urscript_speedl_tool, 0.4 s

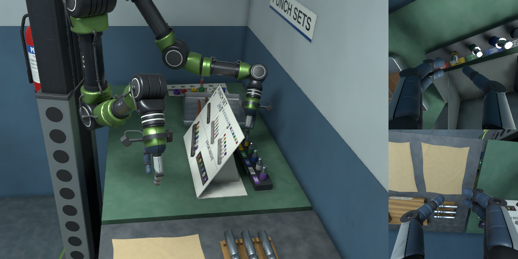R -78 660 841, 0 100 0, -29 0 96, 34, tips 0 -26 146, 12 25 147, -12 25 147. L 267 857 1423, 0 100 4, -27 3 -96, 34, tips 0 26 146, 12 -25 146, -12 -26 146. Base. Camera 1798, 2 52 85, 100 -4 0

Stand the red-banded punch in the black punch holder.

speedl(in_tool([0.000, 0.000, 0.000, 0.00, 0.00, 0.00]), a=5) # right
rq_move(186) # right
set_thumb([0.000, 0.000, 0.000]) # right
set_index([0.000, 0.000, 0.000]) # right
set_middle([0.000, 0.000, 0.000]) # right
speedl(in_tool([-0.025, -0.076, -0.015, -0.05, 0.02, -0.31]), a=5) # left
rq_move(184) # left
set_thumb([0.000, 0.000, 0.000]) # left
set_index([0.000, 0.000, 0.000]) # left
set_middle([0.000, 0.000, 0.000]) # left
set_base([0.000, 0.000, 0.000])
